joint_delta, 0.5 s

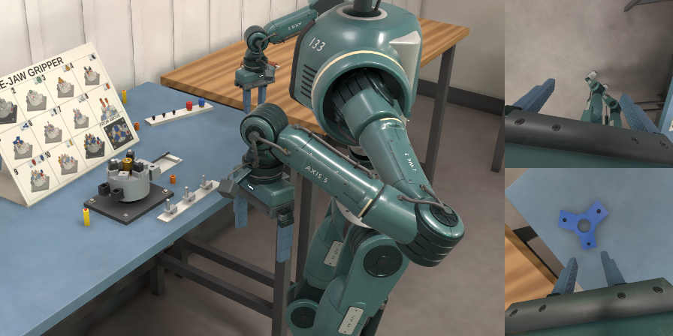R joints 95 111 -120 118 -105 68 -117, 231 -495 66, 0 0 -100, 79 61 0, 40. L joints -43 65 64 135 90 -116 61, 232 420 238, -1 -1 -100, 58 -82 0, 110. Torso joints 483. Base. Camera 273 1456 945, -2 -87 -48, -100 1 3

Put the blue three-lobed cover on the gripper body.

R480466448481477430523500 L500500500500500500500500 B500500500
